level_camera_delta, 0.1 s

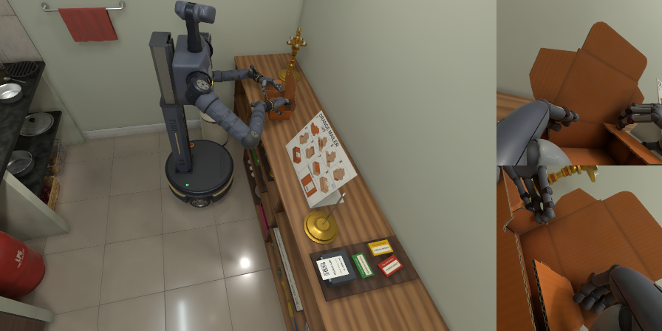R 304 1108 1273, 65 75 9, 45 -49 75, 45, tips 15 17 124, 21 77 126, 4 77 125, -12 77 121, -27 80 109. L 232 1114 1448, 18 31 -93, -94 33 -7, 89, tips 18 -2 126, 21 -105 124, 4 -107 124, -13 -108 121, -28 -106 101. Base. Camera 1186, 6 80 60, 100 -7 0

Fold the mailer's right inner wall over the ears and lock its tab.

R501508501489489493499t500500500i500500499r499499500l500500499 L502501500500500501497t500496500i500498499m500500500r498503501l500500500 B500500500
